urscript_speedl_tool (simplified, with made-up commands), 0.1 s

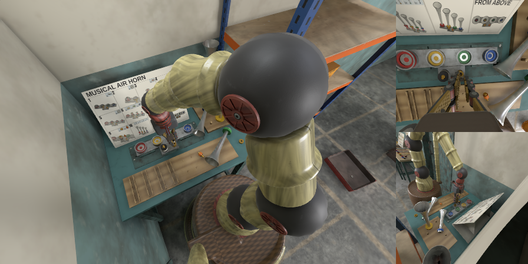R -117 686 365, 9 100 4, 89 -10 44, 10. Camera 774, 0 86 51, 100 0 0

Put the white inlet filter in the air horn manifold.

speedl(in_tool([-0.003, -0.013, 0.059, 0.00, 0.00, 0.00]), a=5)
rq_move(238)
